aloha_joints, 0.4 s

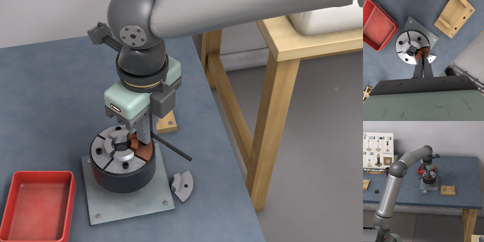R joints 29 31 6 81 -4 67 -150, 563 -245 138, 0 0 -100, -79 -61 0, 4. Torso joints 469. Camera 638 255 768, -16 -62 -77, -97 24 1
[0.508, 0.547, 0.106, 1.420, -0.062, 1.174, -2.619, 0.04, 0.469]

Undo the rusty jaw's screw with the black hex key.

[0.520, 0.548, 0.122, 1.419, -0.074, 1.177, -2.746, 0.00, 0.469]
